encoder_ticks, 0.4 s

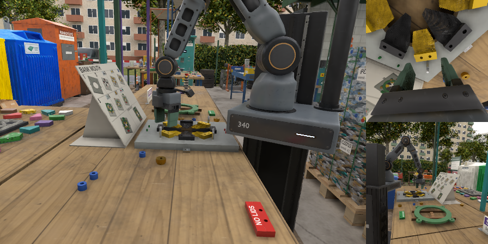R joints 65 30 127 -1 23 131, 208 -319 82, 0 -1 -100, 26 97 -1, 59. Torso joints 589. Base. Camera 884 152 302, -83 -49 -26, -52 85 3
2787,2389,3495,2037,2306,3538,59,589,0,0,2048

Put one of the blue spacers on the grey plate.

2639,2426,3390,2039,2376,3683,36,589,0,0,2048
